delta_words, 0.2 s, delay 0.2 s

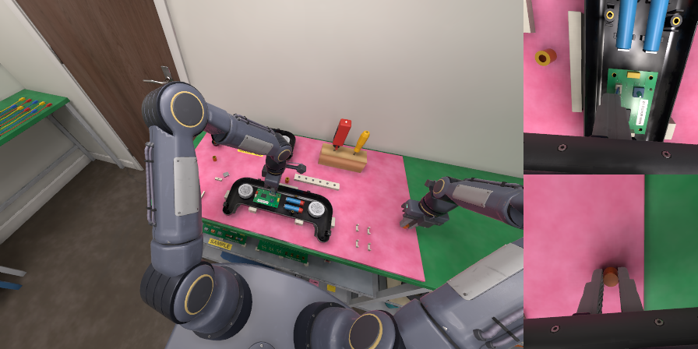R 529 685 293, 0 100 -1, 96 0 -28, 16. L 46 649 428, 0 100 0, -30 0 -95, 0. Base. Camera 716, 0 80 61, 100 0 0

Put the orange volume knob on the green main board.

R left 20 up 18 away 4 ccw 1 close 8 L left 13 up 9 away 9 ccw 5 open 19 B500500500
